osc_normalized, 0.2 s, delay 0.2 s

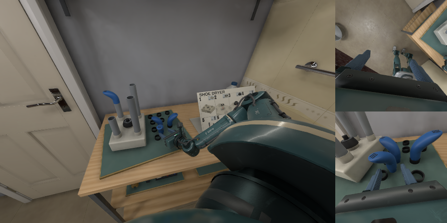R 454 -350 63, 94 -8 -34, -8 -100 0, 52. L 435 323 496, 0 0 -100, 0 -100 0, 110. Base. Head -41 36. Camera 95 -58 549, 61 -53 -58, -66 -75 0

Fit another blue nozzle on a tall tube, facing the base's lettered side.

[0.088, -0.003, -0.028, 0.000, 0.000, 0.000, 0.06, 0.000, 0.000, 0.000, 0.000, 0.000, 0.000, -1.00, 0.000, 0.000, 0.000, 0.000, 0.000]
